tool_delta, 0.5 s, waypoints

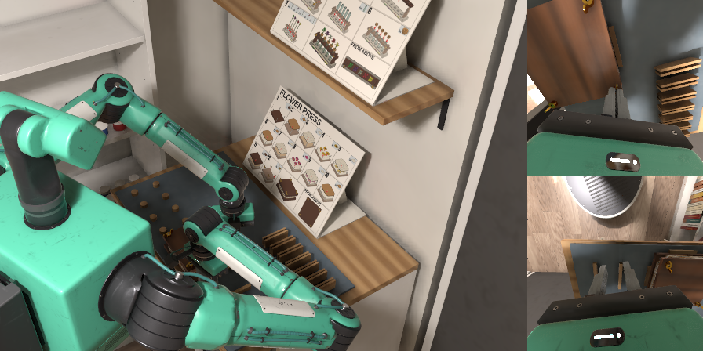R -135 1240 1054, -1 100 0, -70 -1 71, 30. L -77 1280 1246, 0 100 0, 99 0 13, 2. Base. Camera 1366, 0 64 77, 100 0 0

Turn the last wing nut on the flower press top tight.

R500501500500500500500 L502499500500500637499 B500500500
